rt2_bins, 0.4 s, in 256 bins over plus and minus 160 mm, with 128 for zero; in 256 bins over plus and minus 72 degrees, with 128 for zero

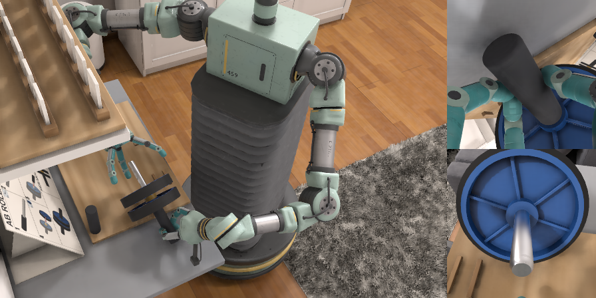R 466 -181 883, 31 80 -52, 71 -56 -43, 142, tips 0 -94 139, 81 47 140, -82 47 139. L 519 -29 787, -4 -77 -63, 96 -21 19, 21, tips 0 28 147, 6 -12 141, -4 -13 140. Base. Camera 1140 375 2026, -59 -26 -76, -48 87 8

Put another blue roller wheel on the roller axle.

0 132 102 150 119 128 130 10 128 137 132 117 122 131 137 123 131 128 128 128 128 128 128 245 128 128 128 128 128 128 128 128 128 128 128 128
